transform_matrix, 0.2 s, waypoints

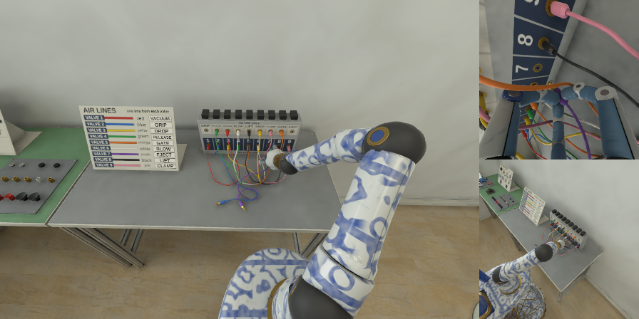R 648 11 915, 74 13 -66, -67 18 -72, 7, tips 0 -9 128, 12 5 133, -12 5 133. Base. Head 0 48. Camera 19 151 1595, 67 0 -74, 0 -100 0
matrix: -0.021 -0.669 0.743 0.648 -0.975 0.178 0.133 0.011 -0.221 -0.721 -0.656 0.915; gripper: 0.007; thumb: 0.000 -0.009 0.128; index: 0.012 0.005 0.133; middle: -0.012 0.005 0.133
base: 0.000 0.000 0.000
head: 0.000 0.836

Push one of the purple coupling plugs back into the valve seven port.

matrix: -0.020 -0.667 0.745 0.664 -0.975 0.178 0.132 0.010 -0.220 -0.724 -0.654 0.915; gripper: 0.000; thumb: 0.000 -0.006 0.127; index: -0.003 -0.002 0.123; middle: 0.002 -0.001 0.122
